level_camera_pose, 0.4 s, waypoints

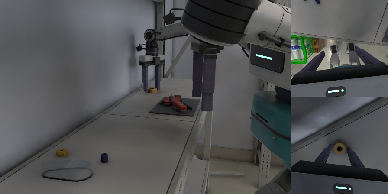R 31 284 1380, 0 100 0, 77 0 63, 66. L 140 168 685, 0 100 0, 1 0 100, 128. Base. Camera 303, 0 23 97, 100 0 0
R508571595500600500577500563066 L535542421500600500501500600128 B500500500

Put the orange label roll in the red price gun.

R508571595500600500577500563037
